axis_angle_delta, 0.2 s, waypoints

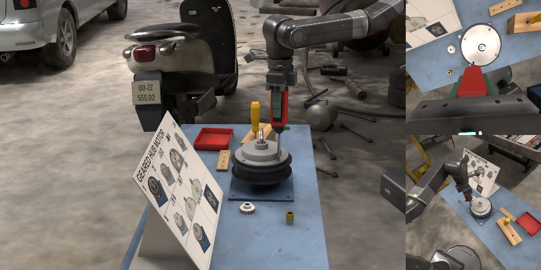R 569 -28 266, 0 0 -100, -61 -79 0, 42. Base. Camera 1153 1338 806, -24 -89 -38, -96 27 -4

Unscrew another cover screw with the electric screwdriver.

position: 0.0 0.0 -0.8; rotation: 0.17 0.95 0.27 0.2; gripper: 3.2
base: 0.0 0.0 0.0
